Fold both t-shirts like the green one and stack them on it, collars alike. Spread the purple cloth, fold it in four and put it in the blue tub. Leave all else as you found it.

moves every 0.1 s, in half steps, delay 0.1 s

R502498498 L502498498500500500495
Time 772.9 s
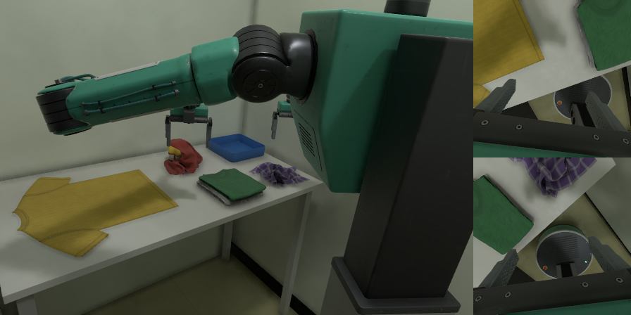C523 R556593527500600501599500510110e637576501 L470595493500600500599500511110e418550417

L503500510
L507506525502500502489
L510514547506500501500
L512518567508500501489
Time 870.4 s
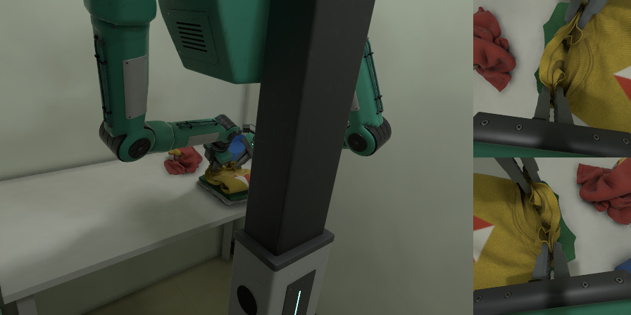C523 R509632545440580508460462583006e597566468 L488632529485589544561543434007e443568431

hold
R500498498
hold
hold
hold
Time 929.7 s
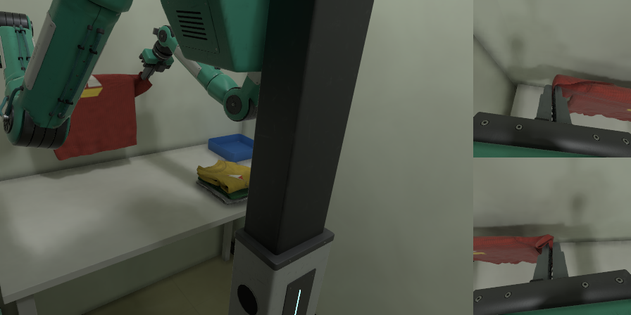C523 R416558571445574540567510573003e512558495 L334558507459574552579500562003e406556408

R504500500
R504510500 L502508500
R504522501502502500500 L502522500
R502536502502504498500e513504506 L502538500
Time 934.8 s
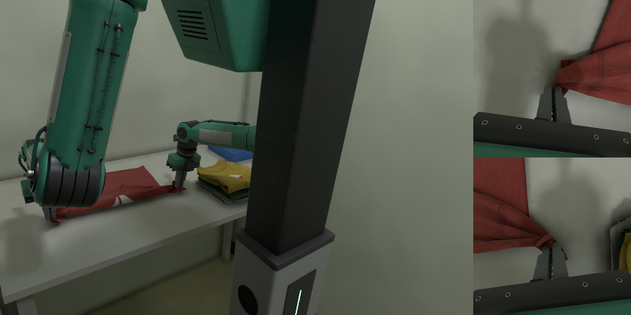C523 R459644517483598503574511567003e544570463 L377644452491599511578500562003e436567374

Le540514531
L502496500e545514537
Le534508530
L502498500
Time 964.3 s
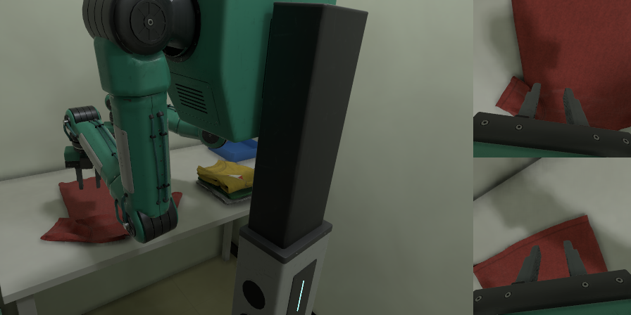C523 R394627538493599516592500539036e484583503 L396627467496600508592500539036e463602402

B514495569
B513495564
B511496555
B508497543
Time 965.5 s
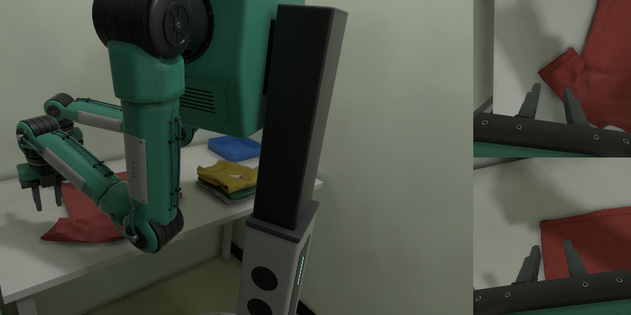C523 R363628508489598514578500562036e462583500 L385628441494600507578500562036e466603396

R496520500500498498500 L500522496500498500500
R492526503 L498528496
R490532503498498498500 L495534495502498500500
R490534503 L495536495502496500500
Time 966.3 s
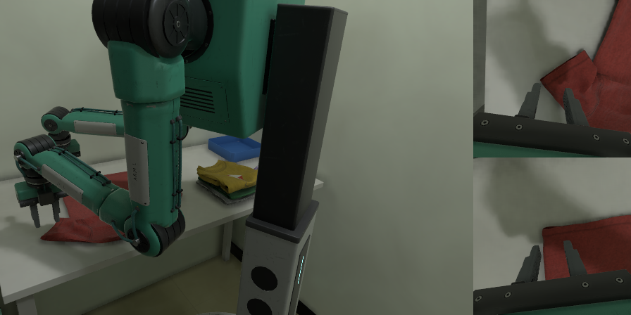C523 R359640509492599512576498565036e458580500 L383640439495600507576499565036e467603394

R496524500498498500500 L496524497502498500500
R496514500 L500518498
R498506500
R502500500500500500500 L502500500
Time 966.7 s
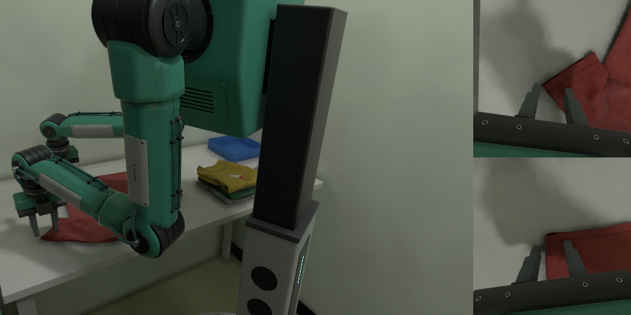C523 R357646510492599511575499566036e454577500 L382647438496600508575498566036e467603393

hold
hold
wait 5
R502500500
R502502500 L502502502
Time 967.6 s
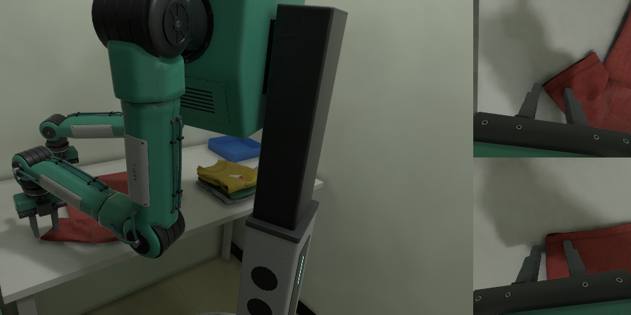C523 R357646510492599511575498566036e454577500 L382647438496600508575498566036e467603393

R502504500 L502504502
R502504502 L500504500
R502504502 L500504500
R502504502 L502504500
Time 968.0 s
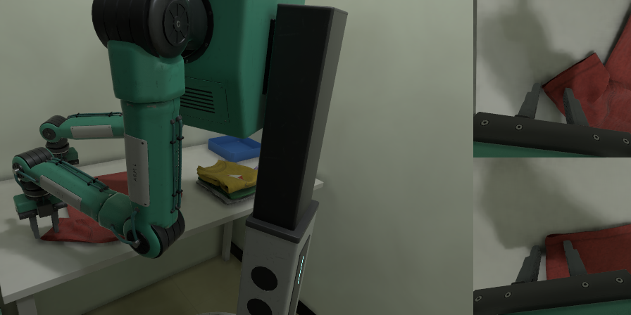C523 R357647510492599511575498566036e454576501 L381648438496600508575498566036e467603393

R502504500 L502504502
R502502500 L502504502
R502504500 L502502500
R502504502 L502504500
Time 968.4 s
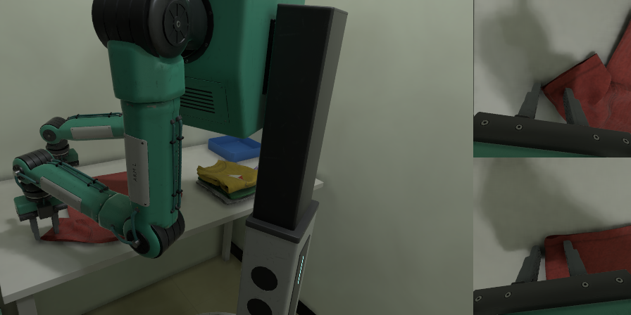C523 R357649510492599511575498566036e454576500 L382649438496600508575498566036e467603393

R502504502 L502504500
L500504500
R502504502 L500504500
L500504502
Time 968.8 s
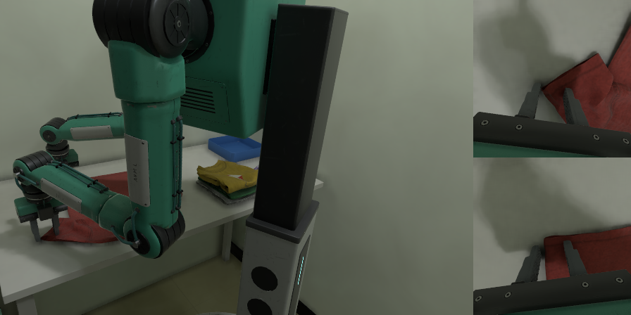C523 R357649510492599512575498566037e453575500 L381650438496600508575498566036e467603393

R504504501500500500496 L502504502500500500496
R504504503 L504504503
R506504503500500500495 L504504503498500500495
R507504505 L506504503
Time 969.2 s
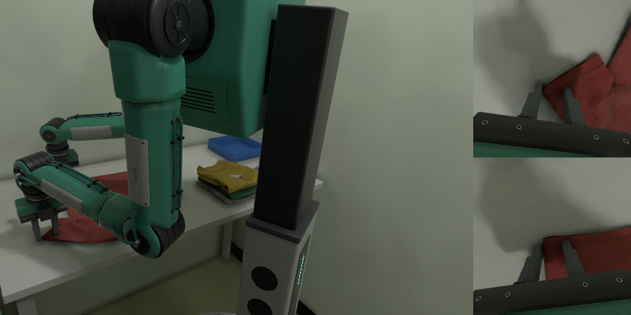C523 R357649510493599512575498566028e453575501 L382650439496600508575498566027e467603393

R507504505500500500495 L506504503500500502495
R509506505 L506504503
R508506503500500502495 L506504503500500500496
R509504505 L507504505
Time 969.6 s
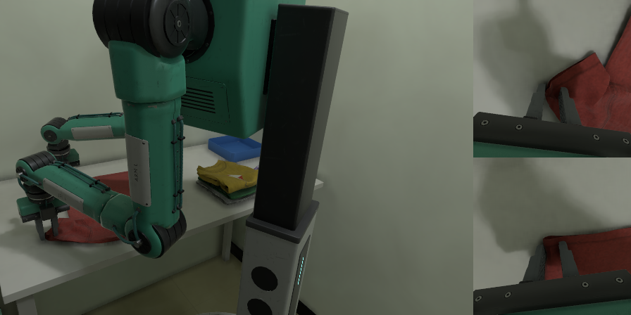C523 R358649511492599512575498566018e454576501 L382650439495600508576498565018e468603393

R509504505498500500495 L506504503500500500495
R509506505 L506504503
R509506505500500500494 L509504505500500500494
R513504506500500500494 L511504507500500500494
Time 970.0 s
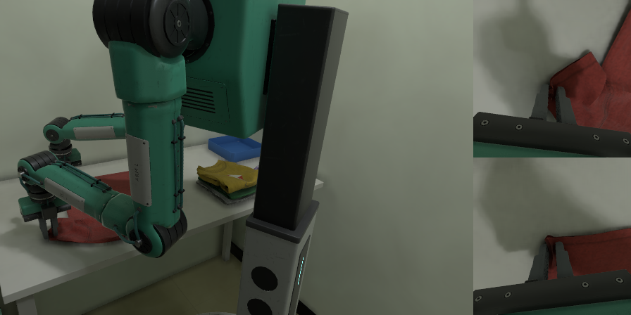C523 R359649512492599511575499566004e455577502 L383650440496600508576498565004e469603394

R513506506 L511504507
hold
hold
hold
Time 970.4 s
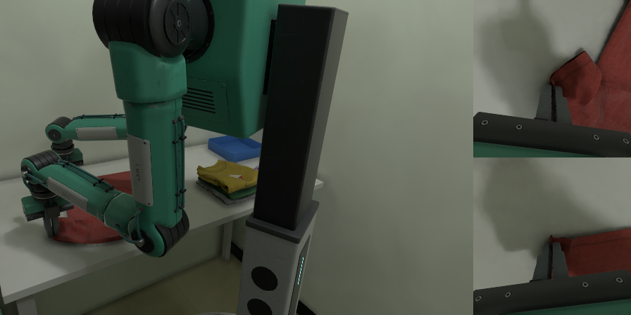C523 R360649512492599511575499566004e457578502 L384650441495600508576498566004e469603394

hold
L504506501
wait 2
R506500501 L506496501
R508496501 L510484503
R508490503 L515468504498498500500
R510484503500498500500 L519458506
R512482501 L521454507498500502500
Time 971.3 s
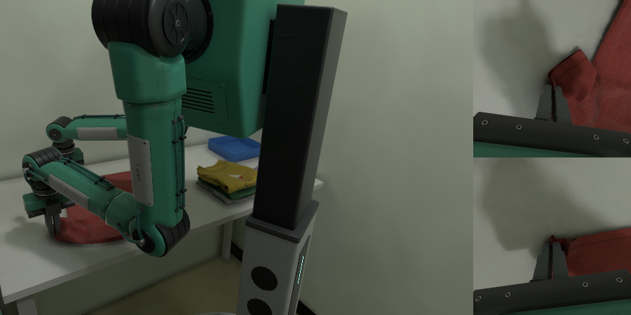C523 R360648513492599511576499566004e458580502 L385647442495600507575499566004e470603395

R512484502498500502500 L524454511498500502500
R509484505499500504500 L526454515496500502500
R511486507497500504500 L528456517496500502500
R513486506497498504500 L533460520497500504500e506500501
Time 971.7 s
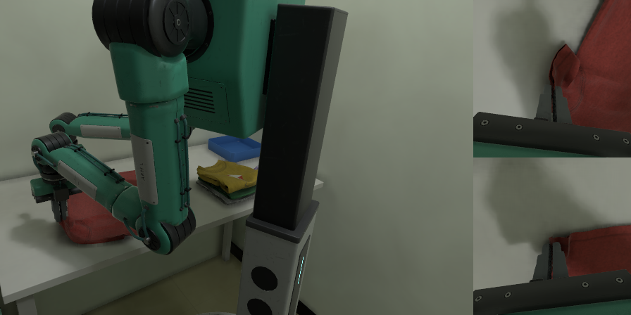C523 R363644514490599510575501566004e462583503 L391636445494600505575501566004e474602397

R515486508497498504500 L537464522497498504500e499502488
R515490506495500507500 L537472522497498504500e503500494
R513492506493500507500 L537480524496500502500e513498504
R513494510493498507500 L542484527497500504500e517496510
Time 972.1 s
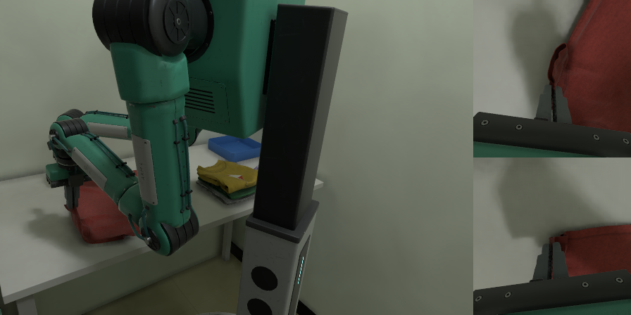C523 R365642515486599507574506567004e466586504 L397630449491600503574505567004e475602395

R516494512495498507500 L544486529497500504500e510500499
R515496510493500507500 L546490529497500504500e501502488
R515496508493498509500 L546494527495500505500e503500494
R515496508493498509500 L544498527495498505500
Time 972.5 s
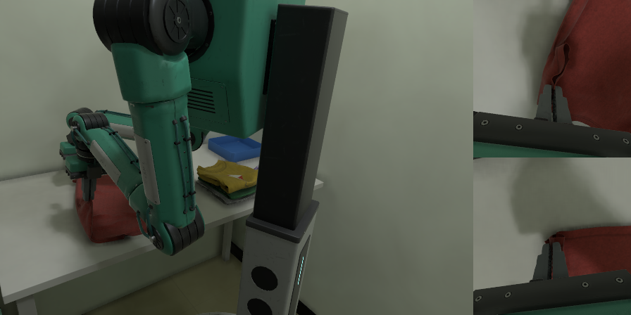C523 R368641518481598501573514567004e473590506 L407627456487599499574510566004e478602394

R517498508495500507500 L544504527497498504500
R515500508493498507500 L544510527497500504500e510500497
R513502506493498509500 L544516527497500504500e505500495
R513504506493500509500 L539522523497500506500e510498499
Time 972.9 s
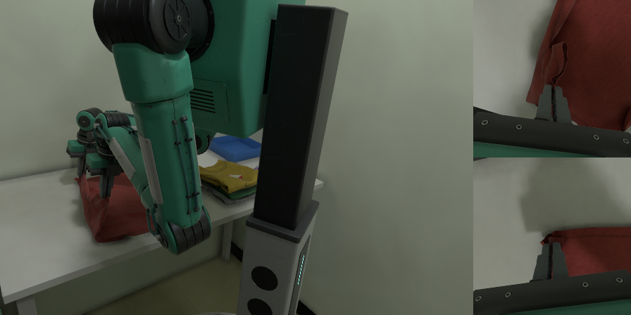C523 R371641519476597496571520567004e477592506 L416628461484599496573515566004e481602395

R513502506495500509500 L539524523497500506500e506500497
R515504506495498507500 L539526523495500505500e504500500
R513504506493498507500 L535528522495500505500e504498503
R511506507493498507500 L533530520495500505500e498500500
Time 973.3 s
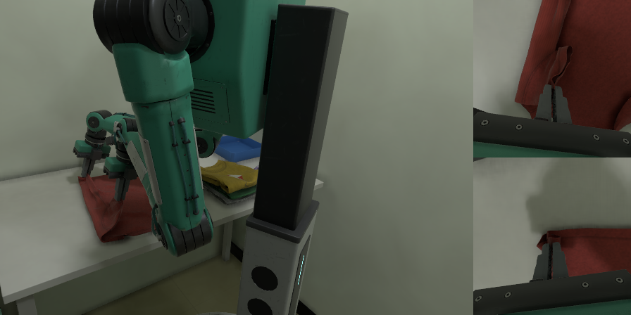C523 R373642521470595492569528566004e482594507 L424634466479598492572520566004e483602394

R513508506495498507500 L532534518497500506500e498500498
R511506505495500507500 L528534515497500506500
R509506505495500507500 L526534513497498504500
R508506503497498504500 L520528512497498504500e497500506
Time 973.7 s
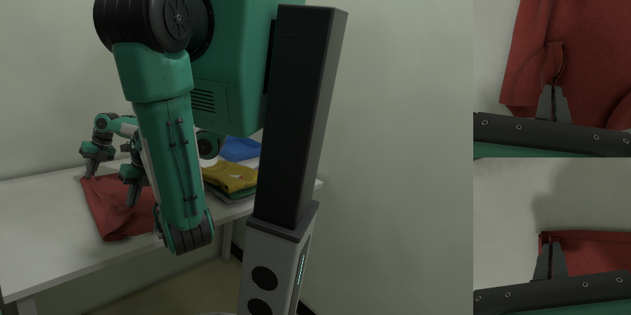C523 R376644523465593487567534566004e486596508 L430641471475596489571526565004e484601394

R506506501497498504500 L515520508e486502500
L506510501
R502500500
hold
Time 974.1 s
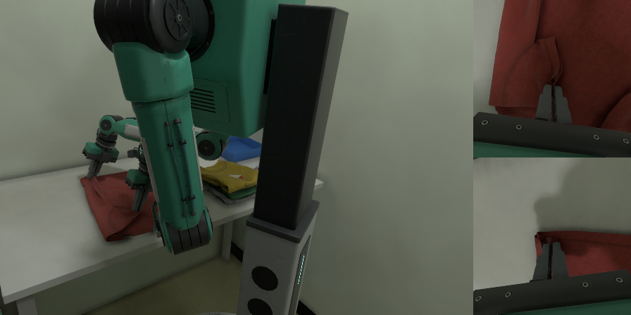C523 R377646523463591484565538565004e488596508 L433646473473595487570529565004e483601394

hold
hold
hold
R502498498
L500500498
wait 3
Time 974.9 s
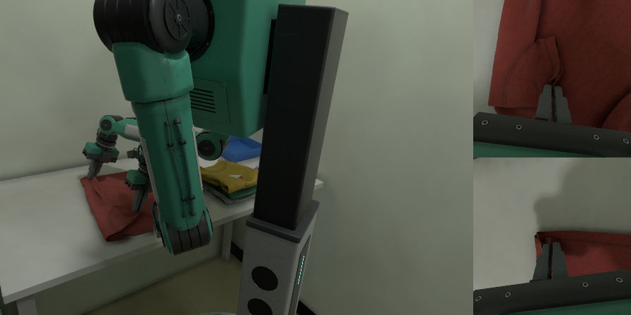C523 R377646523463591484565538565004e488596508 L433646472473596487570528565004e483601394

hold
R500498498e499498510
R500496498e505496540
Re510492565
Re511486575
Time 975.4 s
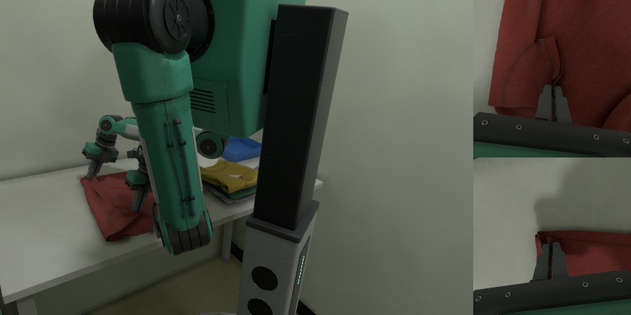C523 R377645523463592484566538565004e489596516 L433646472473596487570528565004e483602394

Re507480576
Re503476574
Re499472571
Re496468569
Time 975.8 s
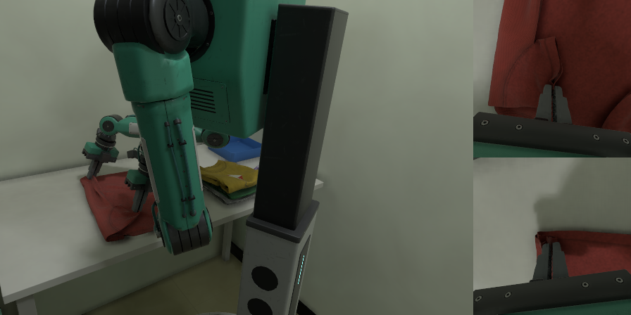C523 R377645523463592485566538565004e491592528 L433646473473596487570528565004e483602394

R500498498e492464567
Re492472549
R502498498
hold
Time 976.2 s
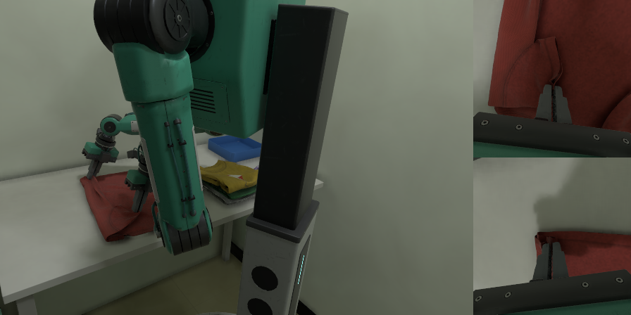C523 R377646523463592484566538565004e490586541 L433646473473596487570529565004e483602394

hold
hold
R504500501500500500509 L504500501500500500509
R509500505502502498524 L508502503500502500524
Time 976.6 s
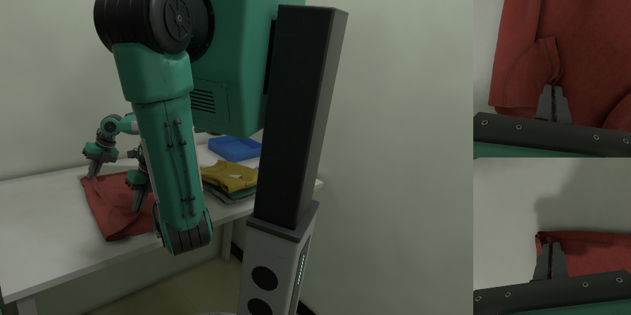C523 R377646523463591484566538565004e490586541 L433646473473596487570528565004e483602394

R515500506503502496500 L515502506502502500500
R519500508505502495500 L519500508504500498500
R522500511507502493500 L519498510505500495500e500498502
R522498513507502491500 L522498511505502493500e490500499
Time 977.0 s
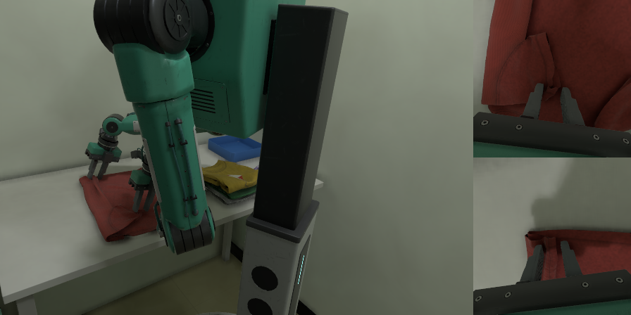C523 R380646525465593487568534565028e491586542 L437647474475596489571527565028e484601394

R522498513509502491500 L520498512505502493500e488502499
R522498513509502491500 L522498511507500493500e490502499
R522496511509500489500 L522496511507500493500
R520494512509502489500 L519496510507502493500
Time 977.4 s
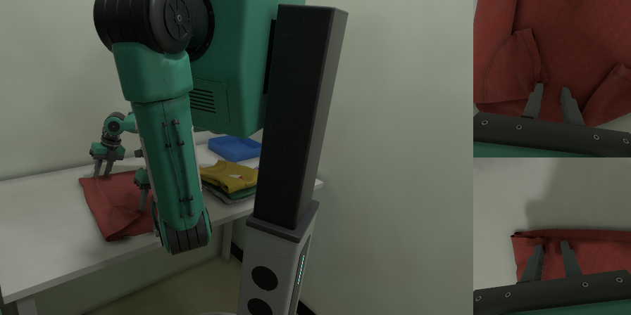C523 R385646529473596494571524566028e492584544 L441646478480598494573519566028e482602394

R515496508509502491500 L515496508505502493500
R513494506507500493503 L511496507503500496503
R515486508503500494500 L511486511504500498500
R520474514503502494500 L516474516506502497500e491502507
